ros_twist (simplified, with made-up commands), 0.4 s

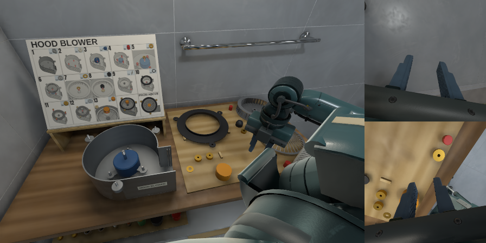R 203 -452 913, 1 0 -100, -98 -17 -1, 28. L -144 375 396, -42 -10 -90, -75 59 29, 41. Base. Head -40 40. Camera 95 -54 1314, 59 -49 -64, -64 -77 0

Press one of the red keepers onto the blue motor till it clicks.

right_twist: {linear: {x: -0.114, y: -0.131, z: -0.057}, angular: {x: 0.01, y: 0.00, z: -0.35}}
right_gripper: {position: 0.028}
left_twist: {linear: {x: 0.000, y: 0.000, z: 0.000}, angular: {x: 0.00, y: 0.00, z: 0.00}}
left_gripper: {position: 0.041}
cmd_vel: {linear: {x: 0.000, y: 0.000}, angular: {z: 0.000}}
head: {pan: 0.00, tilt: 0.00}
